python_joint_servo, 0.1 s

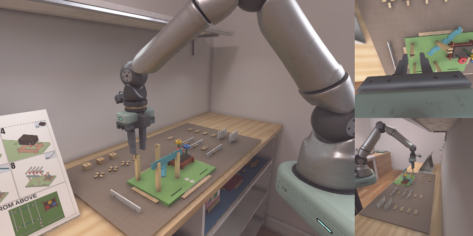R joints 5 33 -19 97 13 52 19, 547 -176 933, 0 -1 -100, -74 -67 0, 29. Torso joints 502. Base. Camera 521 447 1202, -15 -95 -27, -99 15 0
arm.servo_j([0.093, 0.580, -0.324, 1.696, 0.219, 0.899, 0.328])
arm.gripper.move(0.029)
torso.move(0.502)
base.move(0.000, 0.000, 0.000)

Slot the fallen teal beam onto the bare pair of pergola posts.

arm.servo_j([0.159, 0.541, -0.316, 1.735, 0.238, 0.905, 0.250])
